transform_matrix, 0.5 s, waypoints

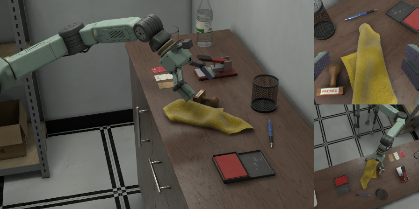R 906 -271 929, 55 -54 -64, -70 -71 0, 120. Camera 514 -1591 1726, 16 83 -53, 98 -21 -4
matrix: 0.455 -0.703 0.546 0.906 -0.454 -0.711 -0.537 -0.271 0.766 -0.004 -0.643 0.929; gripper: 0.120

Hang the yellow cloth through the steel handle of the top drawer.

matrix: 0.452 -0.774 0.443 0.899 -0.463 -0.628 -0.626 -0.276 0.762 0.078 -0.642 0.842; gripper: 0.112
